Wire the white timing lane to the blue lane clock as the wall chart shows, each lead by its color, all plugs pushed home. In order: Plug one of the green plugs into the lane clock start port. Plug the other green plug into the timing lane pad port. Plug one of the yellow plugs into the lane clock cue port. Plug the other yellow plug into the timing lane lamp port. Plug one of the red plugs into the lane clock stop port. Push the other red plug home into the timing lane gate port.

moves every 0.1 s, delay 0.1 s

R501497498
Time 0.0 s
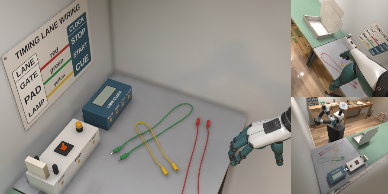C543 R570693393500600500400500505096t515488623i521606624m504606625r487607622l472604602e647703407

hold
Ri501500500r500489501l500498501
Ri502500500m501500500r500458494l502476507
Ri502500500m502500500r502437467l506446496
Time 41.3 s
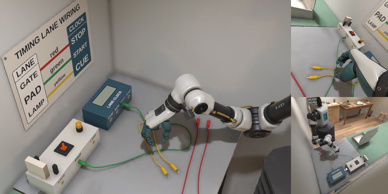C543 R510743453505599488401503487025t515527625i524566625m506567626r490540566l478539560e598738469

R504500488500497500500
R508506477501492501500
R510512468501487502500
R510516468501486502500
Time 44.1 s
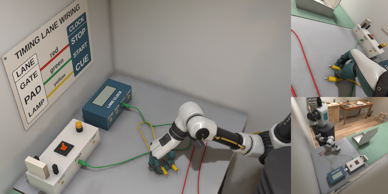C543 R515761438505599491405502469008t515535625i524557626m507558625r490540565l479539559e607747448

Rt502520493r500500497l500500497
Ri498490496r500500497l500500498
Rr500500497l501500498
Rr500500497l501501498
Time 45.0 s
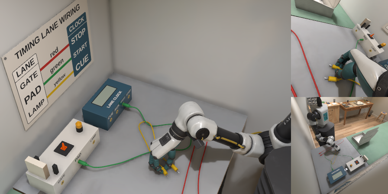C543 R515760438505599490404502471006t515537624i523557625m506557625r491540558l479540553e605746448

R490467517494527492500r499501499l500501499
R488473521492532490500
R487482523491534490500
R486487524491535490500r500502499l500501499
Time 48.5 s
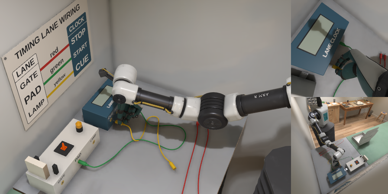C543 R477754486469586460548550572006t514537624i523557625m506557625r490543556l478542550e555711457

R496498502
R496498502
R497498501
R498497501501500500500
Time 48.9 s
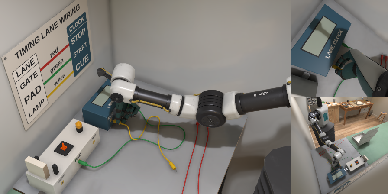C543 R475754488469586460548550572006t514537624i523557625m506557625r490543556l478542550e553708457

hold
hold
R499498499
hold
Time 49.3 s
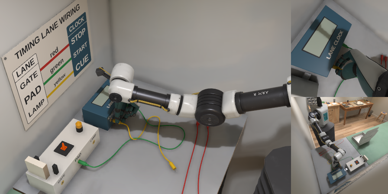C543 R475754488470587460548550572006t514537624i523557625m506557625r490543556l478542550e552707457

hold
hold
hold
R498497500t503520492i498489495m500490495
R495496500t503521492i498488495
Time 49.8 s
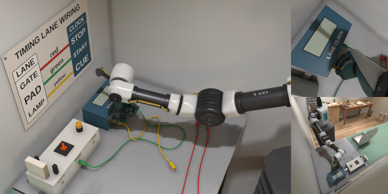C543 R475754488470587461548550572006t514537624i523557625m506557625r490543556l478542550e552707457

R493495500m500489495
R494496500
R494495501
R493495501
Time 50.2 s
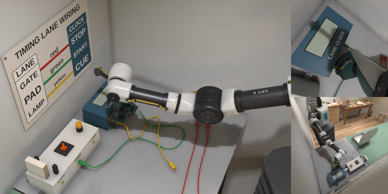C543 R473754488470587460549549572005t514537624i523557625m506557625r490543556l478542550e550703456

R492495501
R491495501
R493496501
hold
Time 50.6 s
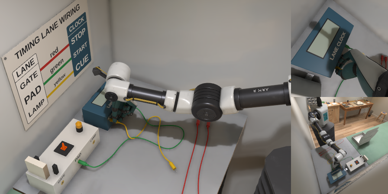C543 R472754489471587460549549572005t514537624i523557625m506557625r490543556l478542550e548700456

Rt504522491i499489496
hold
hold
R498496500t502511496i499494498m500494498
R501497499t500499500i499500500m500499500
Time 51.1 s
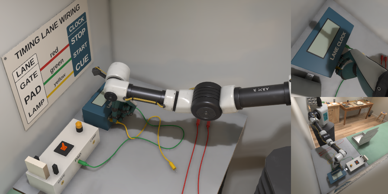C543 R472754489471587460549549572005t514537624i524557625m506557625r490543556l478542550e548699456

R502498499t500498500i499502500m500502500
R503497499t499496500i500504500m500504500
R504495498500499501500t500492500i500508500m500509500r500499502l500499501
R505492497500498501500m500509500r500497503l501498505
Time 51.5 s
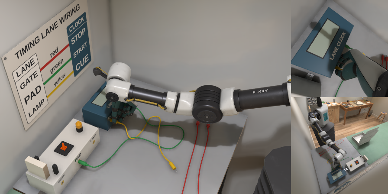C543 R472754489470587461548550572011t514534624i523559625m506560625r490543556l478542550e550703456

R509487494501494503500t501495500m500505500r500498506l500499504
R513481491502489505500m500501500r500499504l501498504
R519480486503482507500t501500500m500499500l500499504
R522480483503476508500r500500502l501499504
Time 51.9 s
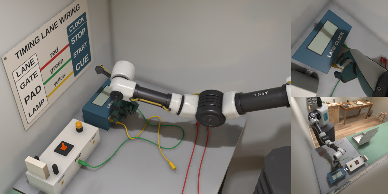C543 R476749486470586459538550577025t514527624i523566626m506567625r490540561l479539556e557714458

R524483480504471509500r500500502
R524485478504467510500r500500502
R525488475505463509500r500500502l500500501
R526489475505461508500r500500502
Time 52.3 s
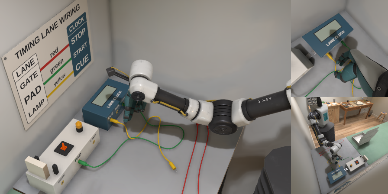C543 R484744480475585454506549587024t515527624i523566626m506567625r490540564l479539559e567723461

R526490475506461507500r500500502
R526492475506462506500
R526493474507462506500
R526495473508462506500
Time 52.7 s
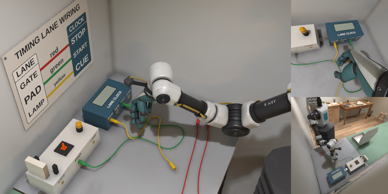C543 R494741471491587452457540581024t515527624i523566626m506567625r490540566l479539560e579731465

R525496473509462507500
R525498473509462507500
R525499474509462507500
R526501474509462507500
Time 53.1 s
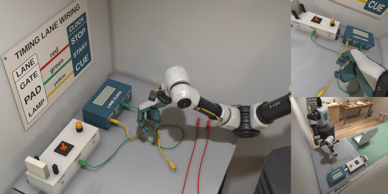C543 R505740461505592462419526553024t515527624i523566626m506567625r490540566l479539560e589735467

R525504474509463508500
R525506474509464508500
R523510475508465509500
R521512478507467509500
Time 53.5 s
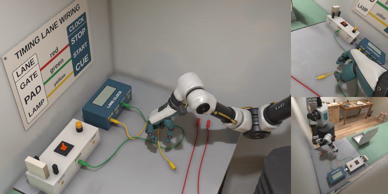C543 R515742452510597478401512509024t515527624i523566626m506567625r490540566l479539560e599739468

R518516482506473508500
R513517487504480506500
R507514492502488503500
R503509496501494501500
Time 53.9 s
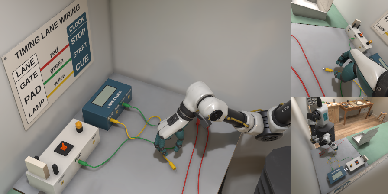C543 R521748446505599490404502473024t515527624i523566626m506567625r490540566l479539560e609741468

hold
hold
R500499499
hold
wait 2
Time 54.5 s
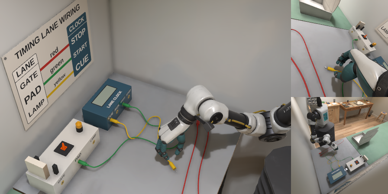C543 R522751445505599491405502468024t515527624i523566626m506567625r490540566l479539560e611741467

hold
hold
R499499498
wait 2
R501498499
hold
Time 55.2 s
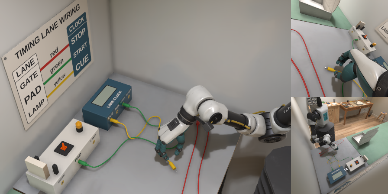C543 R522751445505599491405502468024t515527624i523566626m506567625r490540566l479539560e610742467

R501500499
R501504498
R501510497500499501500
R501515496
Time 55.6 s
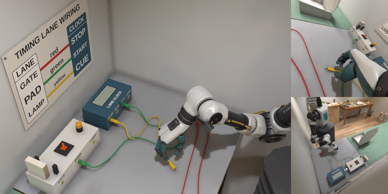C543 R522751445505599491405502468024t515527624i523566626m506567625r490540566l479539560e611742467

R501517496
R501517497
R501514498
R501512499
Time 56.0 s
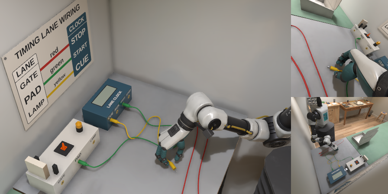C543 R522759444504599491406501467024t515527624i523566626m506567625r490540566l479539560e615744462

R500507499t500505500i500494500m500495500
R500503499
Ri500494500m500495500
R500500499t500504500i500494500m500495500
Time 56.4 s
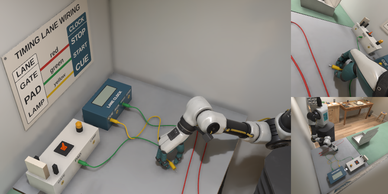C543 R522761444504599491406501467016t515531624i523561626m506562625r490540566l479539560e615744461

Rt500504500i500494500m500495500
Rt500504500i500494499m500495500
R501500499t500499500i500499499m500495500
Rt500501500i500497499m500499500
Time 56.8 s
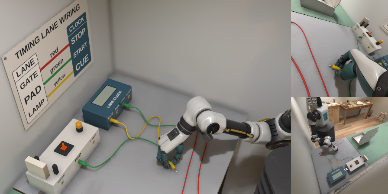C543 R522761444504599491406501467009t515533625i524556626m506557625r490540566l479539560e615744461

Rt501509498i499495499m500498499r500500499l500501499
Rt502517495i499492498m500496498r500500497l501500498
Rt502521492i498490496m499493496l501500497
Rr500500497l501501497
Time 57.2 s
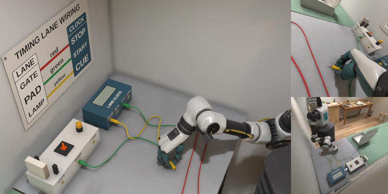C543 R522761444504599491405501467007t515534625i524556626m507556625r490540565l479539559e615744461

Ri497488496m499492496r500500497l501500497
R501499499r500500497l500500498
R500493500r500500497l500500498
R500486502500503500500
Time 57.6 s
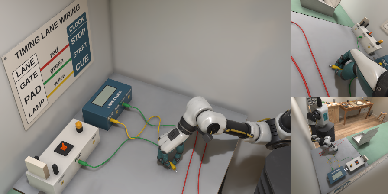C543 R522761444504599491405501467006t515536624i524556626m506556625r490540561l479539555e615744461

R497472509500512500500r500501497l500501498
R495462517499521500500
R492462526499529499500
R491470532498534499500r499501499l500501499
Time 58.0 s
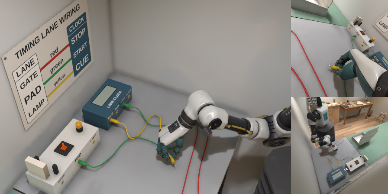C543 R521751449503599489401501485005t515536624i524555626m506556625r491541557l479540552e611742467

R490478535498537499500
R490483536498537499500
R490488537498537500500r500501499l500501499
R490491538498538500500
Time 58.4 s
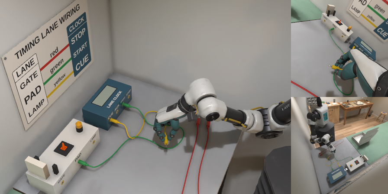C543 R517744460499599486404503527005t515536624i524555626m506556625r490542557l478541552e608740470

R490494540498538500500
R490495541498538500500
R490497542498538500500
R489498543499537501500
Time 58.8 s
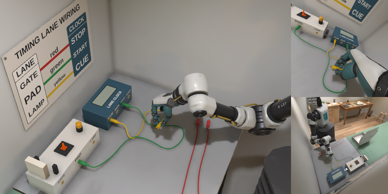C543 R512741478490598485433505574005t515536624i524555626m506556625r490542556l478542551e600737472

R488499545500534501500
R488500544500530500500
R492500533500521500500
R495500520500511500500
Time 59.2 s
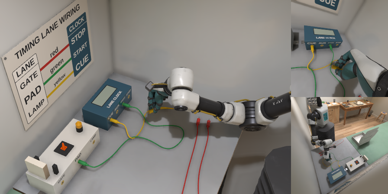C543 R507741493484598488467506594005t515536624i524555626m506556625r490542556l478542551e593734474

R499499508
R500498502501501500500
hold
hold
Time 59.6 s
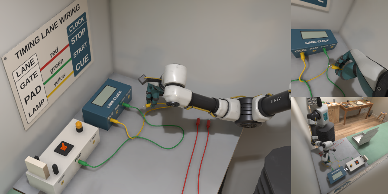C543 R506742499483598490476506597005t515536624i524555626m506556625r490542556l478542551e591732475

hold
B502503502
B509512508
B518525516
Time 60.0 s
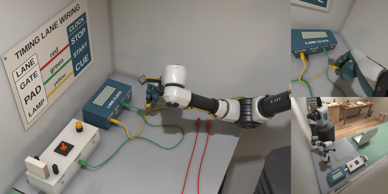C543 R505742498483598490476506597005t515536624i524555626m506556625r490542556l478542551e589732472

B526537523
B530545528
B533549530
B531546529
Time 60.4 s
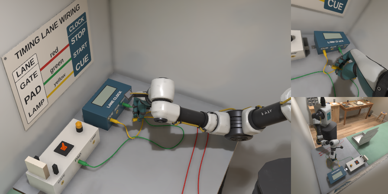C543 R491742476484598489470506595005t515536624i524555626m506556625r490542556l478542551e577733457

B526538524
B518527517
B509514509
hold
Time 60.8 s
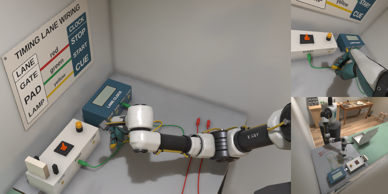C543 R475742449485598489464505593005t515536624i524555626m506556625r490542556l478542551e563732438

hold
hold
hold
hold
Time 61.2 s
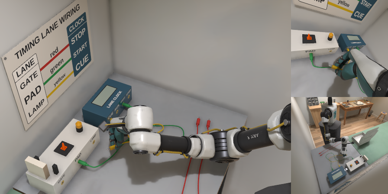C543 R475742449485598488463506593005t515536624i524555626m506556625r490542556l478542551e562732436

hold
hold
hold
hold
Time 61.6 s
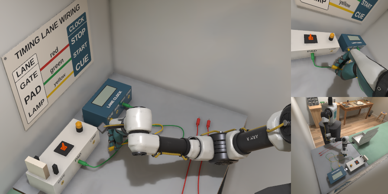C543 R474742448485598488463505593005t515536624i524555626m506556625r490542556l478542551e562732436

hold
R500500501498502500500
R499503504496506500500
R497507509491514499500
